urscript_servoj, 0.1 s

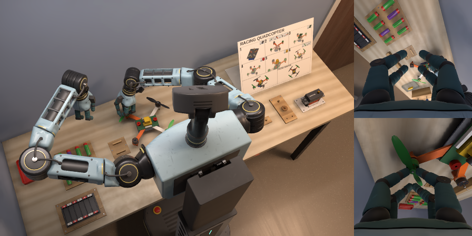R joints 70 -2 -86 59 -95 69 42, 477 128 72, -9 33 -94, -96 -27 0, 9, tips 19 -13 131, 19 13 132, -19 4 131, -19 -7 131. L joints 122 67 -111 115 -76 92 16, 422 281 270, 0 0 -100, 86 -50 0, 22, tips 19 19 131, 19 -19 131, -19 -18 131, -19 19 131. Torso joints 725. Base. Camera -328 289 1477, 42 -23 -88, -44 -90 3
servoj([1.2284, -0.0350, -1.5079, 1.0317, -1.6498, 1.2108, 0.7394]) # right
rq_move(234) # right
set_thumb([0.019, -0.013, 0.131]) # right
set_index([0.019, 0.013, 0.132]) # right
set_middle([-0.019, 0.004, 0.131]) # right
set_ring([-0.019, -0.007, 0.131]) # right
servoj([2.1230, 1.1719, -1.9450, 2.0102, -1.3308, 1.6063, 0.2774]) # left
rq_move(204) # left
set_thumb([0.019, 0.019, 0.131]) # left
set_index([0.019, -0.019, 0.131]) # left
set_middle([-0.019, -0.018, 0.131]) # left
set_ring([-0.019, 0.019, 0.131]) # left
set_torso([0.725])
set_base([0.000, 0.000, 0.0000])

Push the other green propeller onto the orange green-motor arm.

servoj([1.2352, -0.0334, -1.5047, 1.0382, -1.6471, 1.2170, 0.7444]) # right
rq_move(255) # right
set_thumb([0.019, -0.005, 0.128]) # right
set_index([0.019, -0.002, 0.125]) # right
set_middle([-0.019, -0.009, 0.124]) # right
set_ring([-0.019, 0.006, 0.125]) # right
servoj([2.1233, 1.1724, -1.9449, 2.0111, -1.3308, 1.6065, 0.2779]) # left
set_base([0.000, 0.000, -0.0001])
